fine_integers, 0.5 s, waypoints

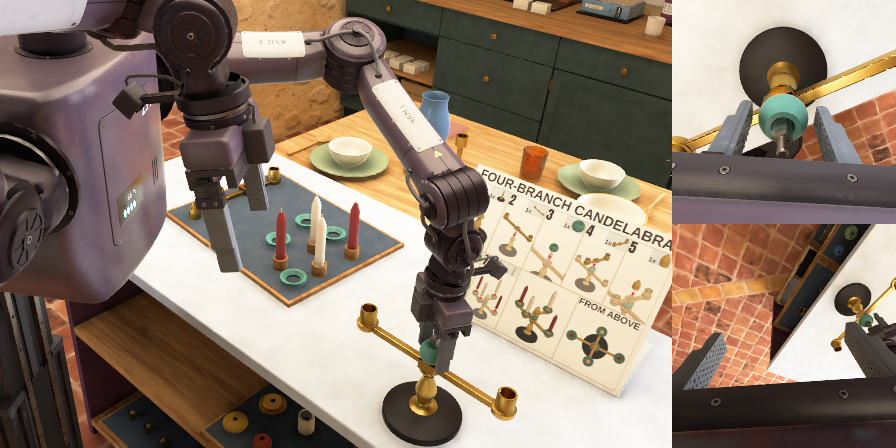R 298 -116 494, 20 0 -98, 0 100 0, 110. L 540 132 145, 0 0 -100, 41 -91 0, 56. Base. Camera 446 -691 866, -8 85 -52, 99 13 6
29801,-11628,49438,-7,29449,-23,11000,53967,13188,14546,-30720,-6560,-1,5630,0,0,0

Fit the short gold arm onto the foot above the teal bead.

29806,-11634,49439,-9,29449,-41,11000,53448,14209,19308,-30719,-6570,-29,5630,3,1,-1
